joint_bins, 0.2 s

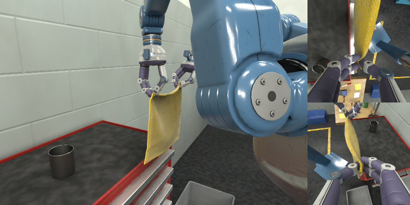R joints 123 -18 42 52 -93 -25, 596 99 268, -35 60 -72, 83 56 7, 0, tips 0 0 144, 12 12 145, -12 12 145. L joints 167 6 106 -7 -69 47, 455 254 274, -15 1 -99, -70 -70 10, 0, tips 0 9 145, 12 -5 146, -12 -6 146. Torso joints 833. Camera -124 415 389, 93 -26 -24, -27 -96 1

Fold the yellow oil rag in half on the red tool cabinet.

128 128 128 128 128 128 0 128 128 128 128 128 128 128 128 128 128 128 128 128 128 128 0 128 128 128 128 128 128 128 128 128 128
